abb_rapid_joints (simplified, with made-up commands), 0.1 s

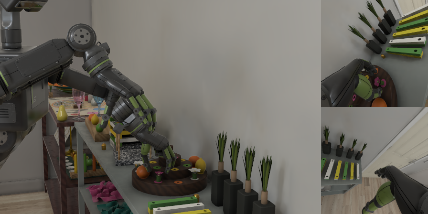R joints 77 86 -51 109 -103 85 -147, 433 -454 318, 0 0 -100, 98 -22 0, 96, tips 15 -12 123, 21 106 124, 4 106 125, -13 107 122, -28 104 102. L joints 68 9 -86 95 27 -86 71, 496 -64 83, 10 10 -99, -97 22 -8, 44, tips 15 -17 124, 23 -77 125, 7 -76 125, -10 -40 62, -22 -39 57. Torso joints 424. Base. Camera 532 -1556 580, -2 98 -19, 100 2 1
T_ROB_R: MoveAbsJ [77.5,86.4,-50.9,109.3,-102.8,84.6,-146.7], v10, fine, tool0;
T_ROB_R: g_MoveTo 96.0;
T_ROB_R: Set_thumb [15.0,-12.0,123.1];
T_ROB_R: Set_index [21.1,105.6,124.2];
T_ROB_R: Set_middle [4.0,106.3,125.3];
T_ROB_R: Set_ring [-12.5,106.7,121.6];
T_ROB_R: Set_little [-28.1,104.4,102.2];
T_ROB_L: MoveAbsJ [68.5,8.6,-86.3,95.3,27.4,-85.6,71.3], v10, fine, tool0;
T_ROB_L: g_MoveTo 44.1;
T_ROB_L: Set_thumb [14.8,-17.5,124.0];
T_ROB_L: Set_index [23.4,-76.5,125.2];
T_ROB_L: Set_middle [6.8,-76.5,125.1];
T_ROB_L: Set_ring [-10.0,-39.9,61.8];
T_ROB_L: Set_little [-21.7,-39.0,56.8];
Set_torso [423.6];
Set_base [0.0,0.0,0.0];

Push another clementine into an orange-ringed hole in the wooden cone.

T_ROB_R: MoveAbsJ [77.5,86.4,-50.9,109.3,-102.8,84.7,-146.7], v10, fine, tool0;
T_ROB_L: MoveAbsJ [70.8,10.4,-83.6,99.1,30.5,-89.1,69.8], v200, fine, tool0;
T_ROB_L: g_MoveTo 44.4;
T_ROB_L: Set_thumb [14.9,-17.3,124.0];
T_ROB_L: Set_index [23.4,-76.6,125.2];
T_ROB_L: Set_middle [6.8,-76.8,125.1];
T_ROB_L: Set_ring [-10.2,-40.0,63.2];
T_ROB_L: Set_little [-21.7,-39.5,59.3];
Set_base [-0.2,0.1,0.0];
